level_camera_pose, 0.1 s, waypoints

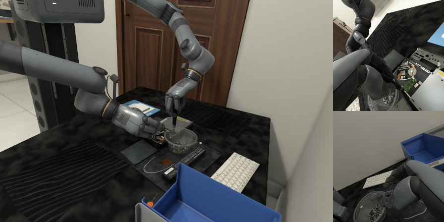R -8 326 562, 72 50 48, 55 -1 -83, 8, tips 17 29 123, 25 64 125, 6 44 75, -13 40 67. L 57 340 695, 3 100 -2, 78 -1 63, 8, tips 16 -34 123, 24 -58 124, 6 -59 124, -14 -43 56. Base. Camera 960, 3 44 90, 100 -7 0
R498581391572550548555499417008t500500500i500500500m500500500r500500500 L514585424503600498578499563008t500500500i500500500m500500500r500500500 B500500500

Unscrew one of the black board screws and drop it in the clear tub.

R498582390572549549556499417008t501500500m500500499 L514585424501600498598500519000t506464483i498520490m500519489
